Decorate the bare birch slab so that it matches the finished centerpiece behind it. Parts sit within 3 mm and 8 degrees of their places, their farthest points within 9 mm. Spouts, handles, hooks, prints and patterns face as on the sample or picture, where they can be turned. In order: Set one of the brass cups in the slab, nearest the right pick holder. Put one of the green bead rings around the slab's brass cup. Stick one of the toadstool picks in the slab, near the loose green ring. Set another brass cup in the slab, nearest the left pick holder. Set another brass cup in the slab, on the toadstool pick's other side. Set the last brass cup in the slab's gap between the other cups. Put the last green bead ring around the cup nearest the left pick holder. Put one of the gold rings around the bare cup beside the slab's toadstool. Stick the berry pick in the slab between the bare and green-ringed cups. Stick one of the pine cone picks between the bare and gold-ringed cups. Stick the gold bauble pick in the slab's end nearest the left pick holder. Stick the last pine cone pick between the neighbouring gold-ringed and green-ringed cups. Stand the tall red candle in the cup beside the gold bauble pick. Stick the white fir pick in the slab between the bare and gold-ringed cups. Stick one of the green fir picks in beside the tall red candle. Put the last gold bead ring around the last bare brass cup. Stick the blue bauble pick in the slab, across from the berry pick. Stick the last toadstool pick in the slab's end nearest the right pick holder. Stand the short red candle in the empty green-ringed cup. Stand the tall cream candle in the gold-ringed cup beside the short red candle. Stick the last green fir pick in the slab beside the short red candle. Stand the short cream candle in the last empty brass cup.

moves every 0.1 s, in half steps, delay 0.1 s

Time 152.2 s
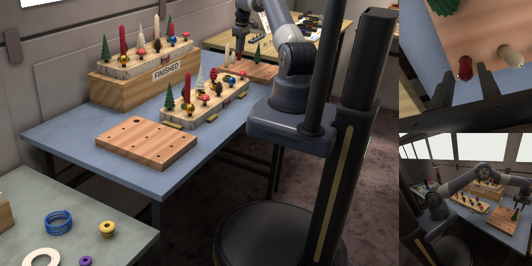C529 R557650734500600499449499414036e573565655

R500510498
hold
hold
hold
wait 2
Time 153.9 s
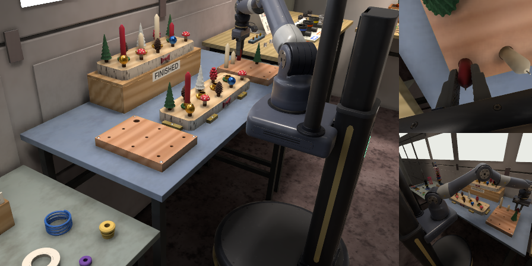C529 R557652734500600500449500414019e573567656

R502466498
R500452490502500500500
R499446478
R500450456
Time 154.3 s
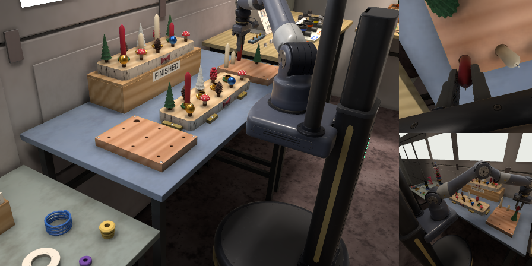C529 R557644732500600501449500414019e574560652

R499460428
R498468408
R495474398
R493478396
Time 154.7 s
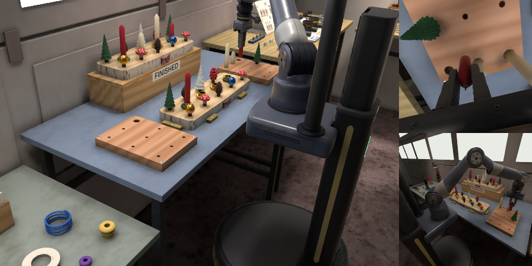C529 R557637714500600501449501414019e574542639

R487482393
R483484393
R479486393
R475488397
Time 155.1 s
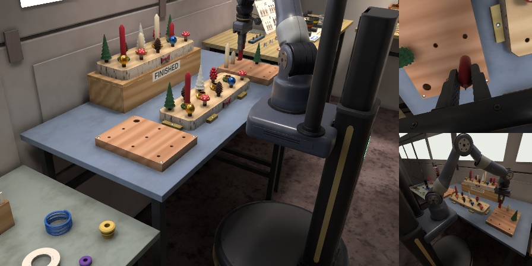C529 R554634694500600501449501414019e574531627

R469490398
R465490400
R461492402
R458498406
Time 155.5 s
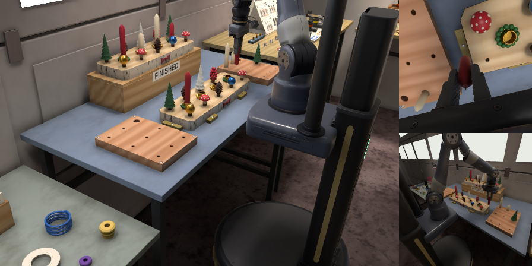C529 R547632672500600501449501414019e574522612

R458506412
R465514428
R476520453
R489518477
